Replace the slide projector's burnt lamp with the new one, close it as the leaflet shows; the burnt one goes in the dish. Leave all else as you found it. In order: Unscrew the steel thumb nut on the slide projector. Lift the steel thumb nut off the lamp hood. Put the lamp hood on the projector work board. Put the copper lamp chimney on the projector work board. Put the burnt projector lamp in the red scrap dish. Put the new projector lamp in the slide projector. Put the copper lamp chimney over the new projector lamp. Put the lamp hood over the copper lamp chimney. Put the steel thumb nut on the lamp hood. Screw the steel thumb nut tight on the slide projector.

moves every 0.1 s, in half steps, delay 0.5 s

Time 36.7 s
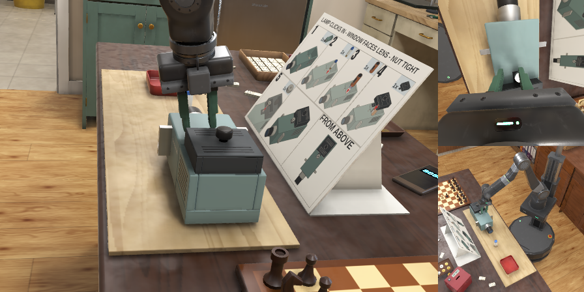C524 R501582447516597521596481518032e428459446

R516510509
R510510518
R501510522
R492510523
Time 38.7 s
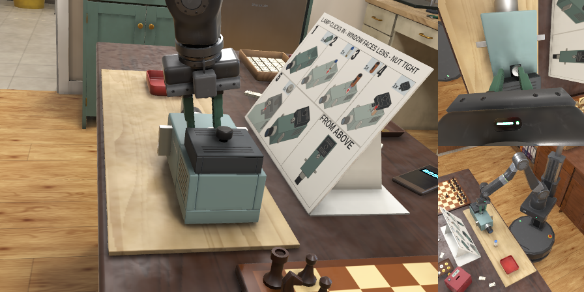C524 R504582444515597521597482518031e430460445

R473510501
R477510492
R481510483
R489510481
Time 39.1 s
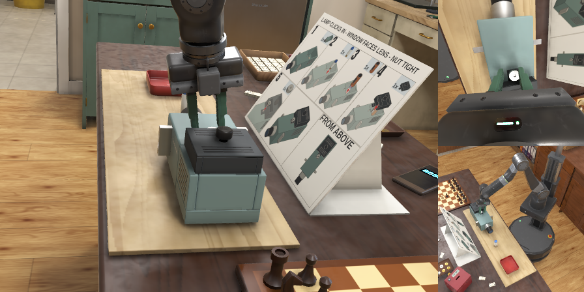C524 R504582448515597520597481517032e430460447

R498510480
R509510484
R517510489
R518510499
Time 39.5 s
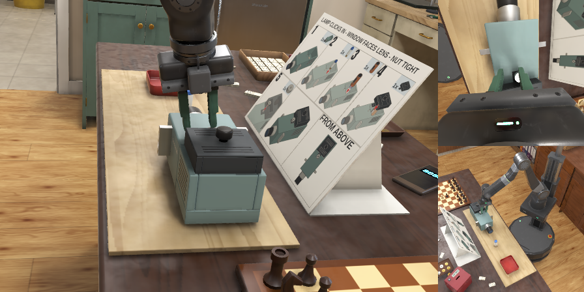C524 R501582447515597521596481518032e428458446

R516510509
hold
R503510505
hold
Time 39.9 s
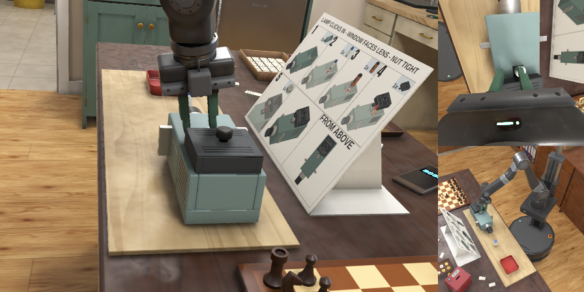C524 R503582444515597521597481518031e429459445

hold
hold
R500510512
R498510522
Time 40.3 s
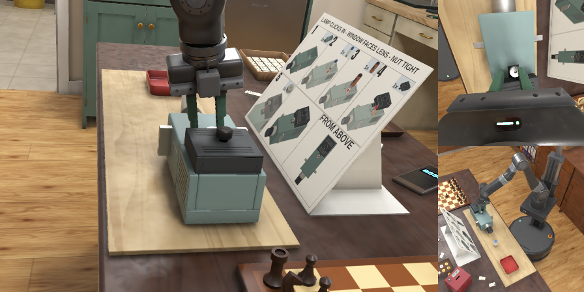C524 R505582444514597521597482518031e431460445

R490510524
R481510520
R475510509
R473510501
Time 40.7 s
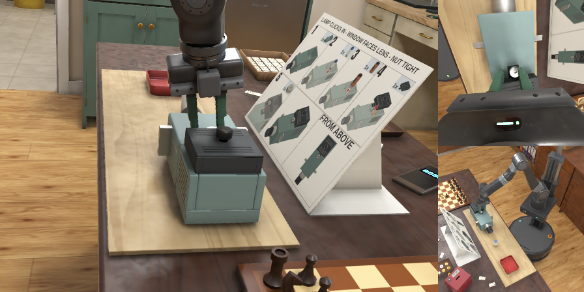C524 R505582445515597521597482517032e431460446

R475510491
R481510483
R491510480
R501510481
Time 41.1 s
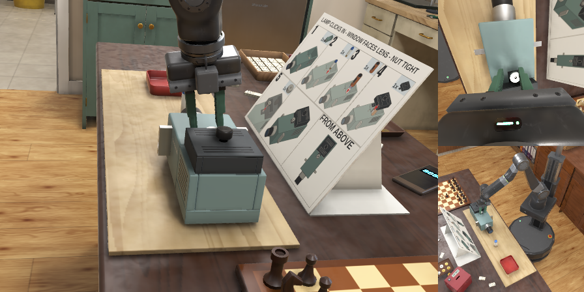C524 R503582448516597521597481518033e429459447

R510510485
R518510490
R519510501
R517510511
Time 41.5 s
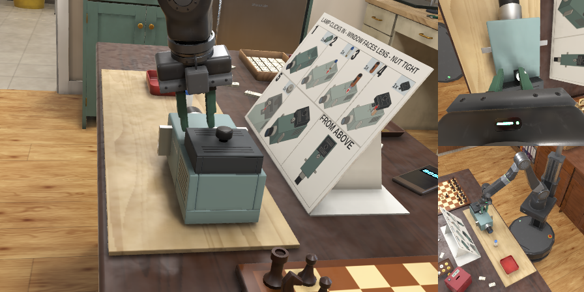C524 R500582446515597521597481518032e428458446

R508510518
R501508522
R496498518
R496490509497502504500
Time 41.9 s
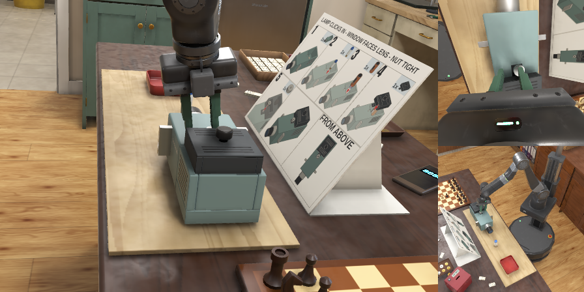C524 R504582444515597521597482518031e430460445

R502488499486514512500
R507490492477528520500
R508498493475530521500
R506502494479524516500
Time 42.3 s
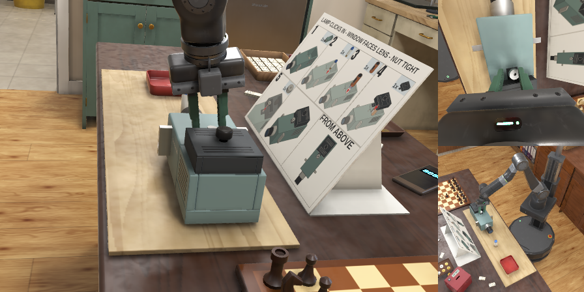C524 R505582447514597521597482517032e430460446

R503510496487514509500
R499516498
R497514499
hold
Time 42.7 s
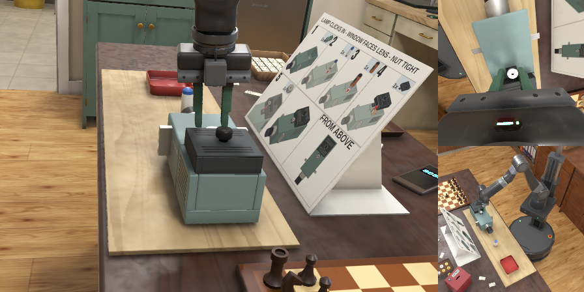C524 R506580446504600506600496503031e433462450

hold
hold
R498500501500500500482
hold
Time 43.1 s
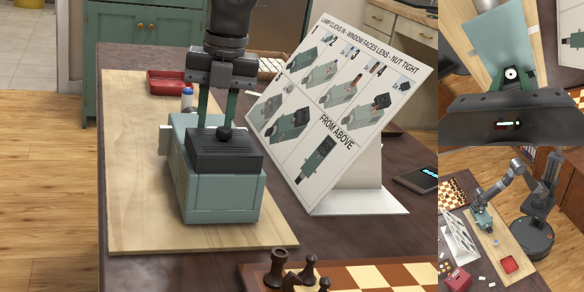C524 R507583445500600500600500497031e436465452

hold
hold
hold
hold
hold
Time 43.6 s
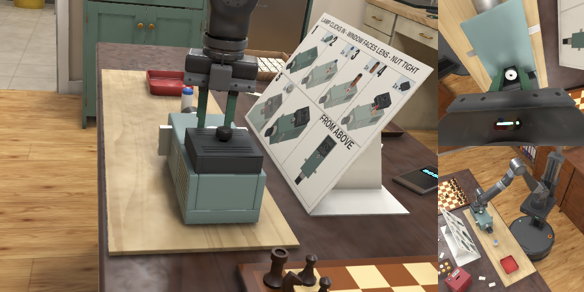C524 R507584445500600500600500497031e437465452

hold
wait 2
R496496500500486500500
R496494500501460497500
R496494500501442497500
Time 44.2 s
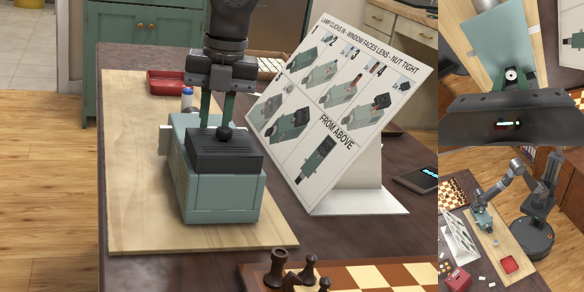C524 R507584445500600500600500497023e437465452

R495494498500436500500
R497496499498450501500
R497496499500476500500
hold
hold
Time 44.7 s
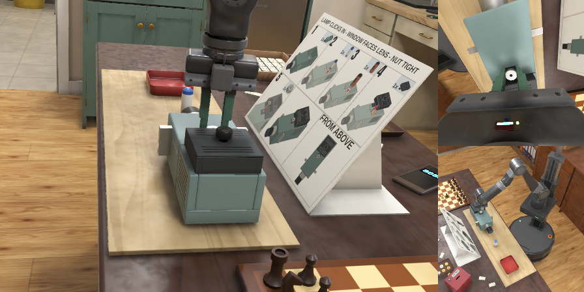C524 R507583446501600500599499517023e436464452

hold
R497484506
R494472517
R488478541
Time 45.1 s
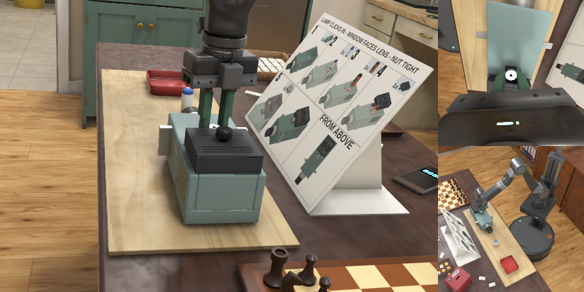C524 R507583445500600500590500544023e436464452

R485494559
R486510553
R489520534
R493526516
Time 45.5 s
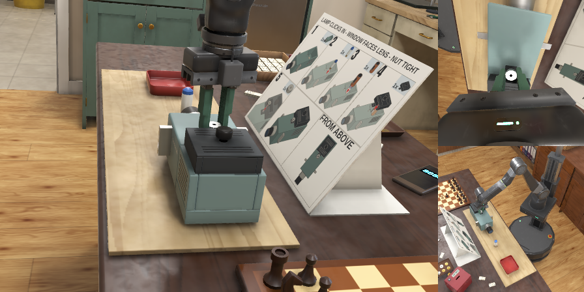C524 R506580447500600500590500544023e434463452

R497526504500500500514
R497516499
R497504499
hold
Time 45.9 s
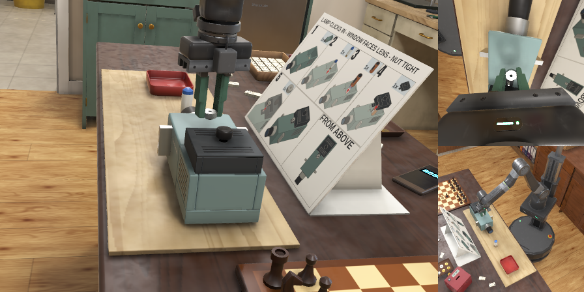C524 R504581457500600500590500544022e433463457

hold
hold
R497470499
R497440499502502499514
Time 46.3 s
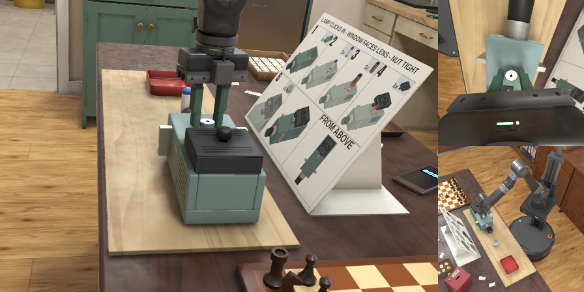C524 R504585458500600500590500544036e435465458

R497432490508510498500
R498442480516522496500
R500462475526534493500
R502480474533544489500
R502490471535548490500
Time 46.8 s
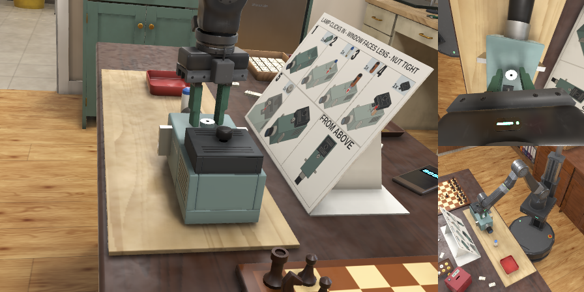C524 R504581458500600500590500544036e431462457

R503492469535548490500
R503494469535550490500
R505492468535550490500
R504492466535548490500
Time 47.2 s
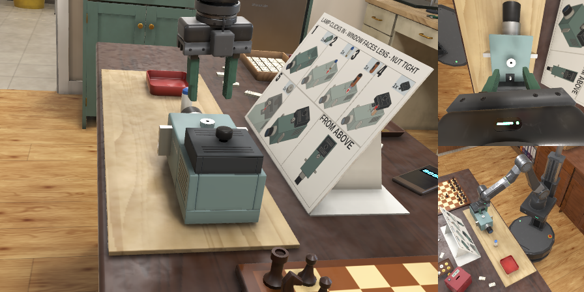C524 R504571454506599514596490525050e425457449

R505492463535548490500
R504492461535548490500
R504492461534548488500
R506492460534548488500
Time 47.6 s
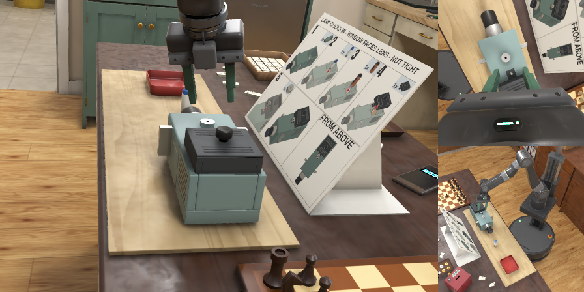C524 R506570447524591534597481483050e422455441

R506492460535548490500
R506494460535546490500
R505494463533542489500
R501494477519528494500
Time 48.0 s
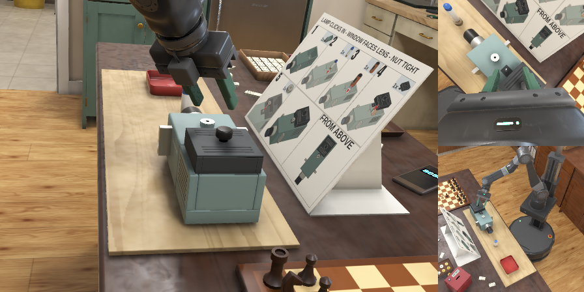C524 R507568439545577545582483445050e419454433

hold
R499498503
hold
hold
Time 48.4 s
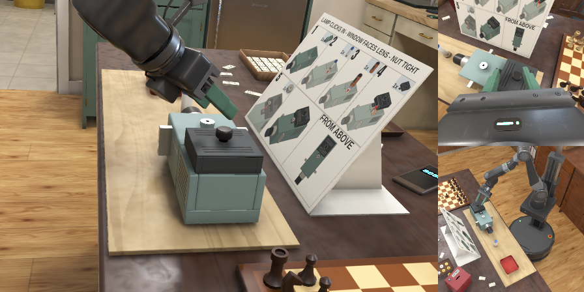C524 R508567430567561542556496417050e418455426

hold
hold
R497500504
hold
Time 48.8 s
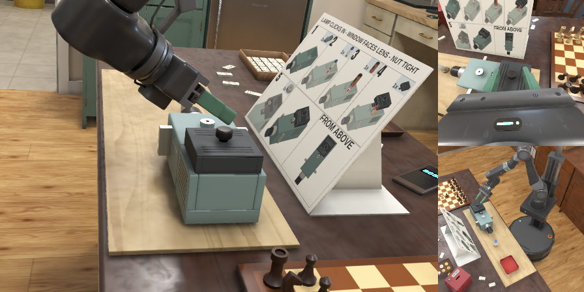C524 R509567428572557540549500413050e418454425

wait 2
R507516505
R514534508
R516542509
R514538508502500499500
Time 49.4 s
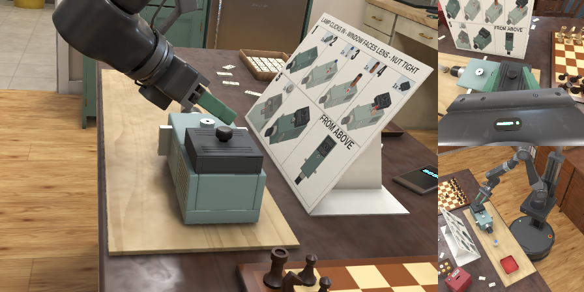C524 R509567428572557540549500413050e418454425

R507522505
hold
hold
R498498501500500500462
hold
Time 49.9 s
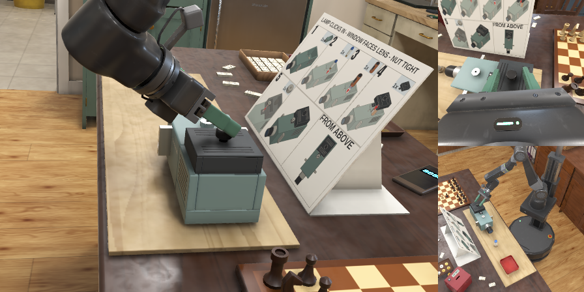C524 R512574429571557540549500413050e426459423

hold
hold
hold
hold
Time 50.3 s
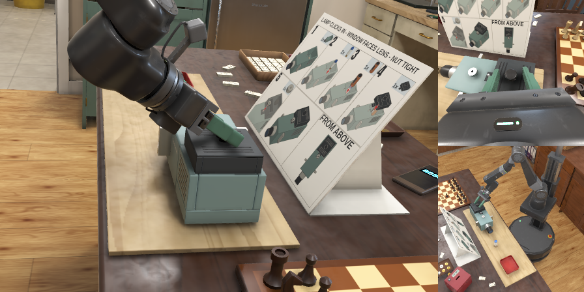C524 R512576430572557540549500413050e427460423

hold
hold
R498470501
R495440498
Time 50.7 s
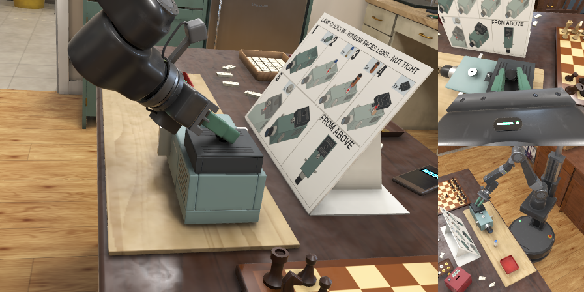C524 R513576430572557540549500413025e427460423

R469430490
R442442477
R417466466
R406492463
R413514466
R425532473
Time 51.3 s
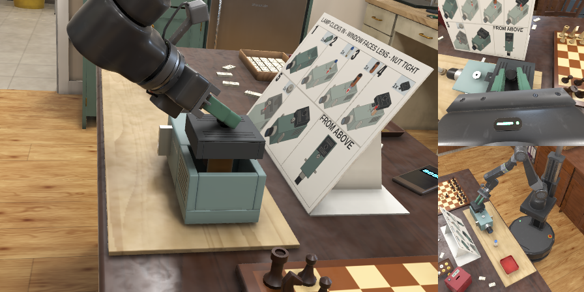C524 R510566429571557540549500413025e418455426

R453550485
R478560494
R493568499
R498568501
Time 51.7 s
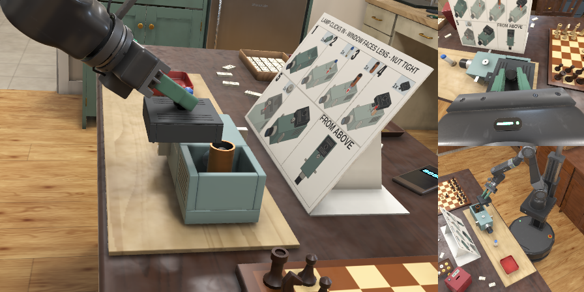C524 R492563421572557540549500413025e406450424

R498566501
R496564502
R498562501
R498556501
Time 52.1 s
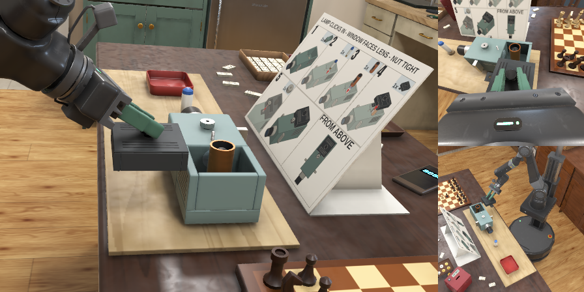C524 R485576419572557540549500413025e414455415

R498532501
R498508501
hold
hold
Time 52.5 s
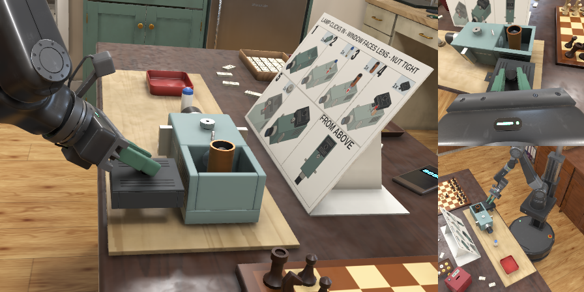C524 R485591419572557541549501413025e426465406

R498506501
R498514501500500500525
R500512500
hold
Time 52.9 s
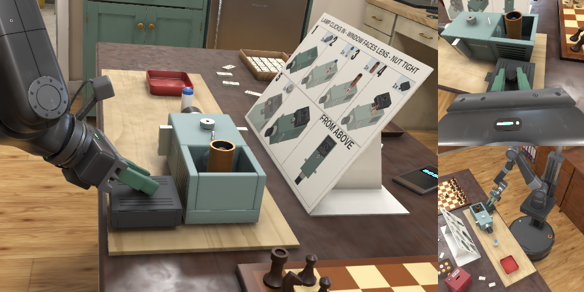C524 R485595419572557540549500413025e429468403

hold
hold
hold
hold
